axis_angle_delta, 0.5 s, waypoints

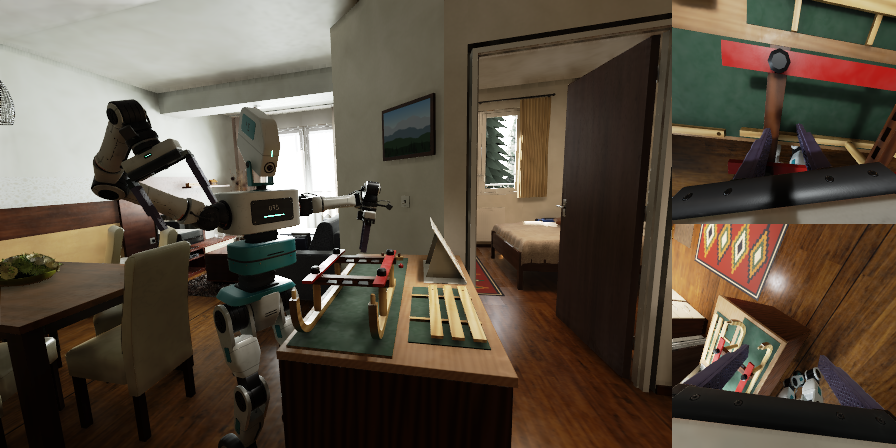R 408 -436 445, 26 32 -91, -60 -69 -42, 128. L 373 289 210, -13 -13 -98, 70 -71 1, 46. Base. Camera 1195 -729 504, -69 71 -14, 73 69 -5

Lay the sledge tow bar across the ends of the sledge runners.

right position: 0.0 0.0 0.0; rotation: -0.95 -0.15 -0.26 0.1
left position: -12.7 10.3 -4.7; rotation: -0.18 0.10 0.98 33.9; gripper: 4.5
base: 0.0 0.0 0.0
